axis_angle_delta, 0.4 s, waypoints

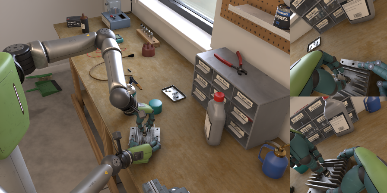R 539 171 35, -11 91 -40, 99 12 1, 79, tips 15 2 124, 24 96 126, 7 96 125, -10 43 56, -22 42 51. L 536 214 70, 1 -1 -100, -63 -78 0, 16, tips 15 -31 125, 24 -62 126, 6 -63 125, -10 -40 66, -21 -39 59. Camera 682 -644 887, -13 79 -60, 99 16 -1

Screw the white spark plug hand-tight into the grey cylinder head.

right position: 0.0 0.0 -0.1; rotation: -0.53 0.85 -0.06 0.1; gripper: 6.4; thumb: -0.1 1.1 0.0; index: 0.0 -0.5 0.0; middle: 0.0 -0.5 0.0; ring: 0.1 -0.1 0.0; little: 0.0 0.0 0.0
left position: 0.0 0.0 -0.1; rotation: 0.00 0.02 1.00 47.9; gripper: 1.6; thumb: 0.0 0.0 0.0; index: 0.0 0.0 0.0; middle: 0.0 0.0 -0.1; ring: 0.0 0.0 0.0; little: 0.0 0.0 0.0
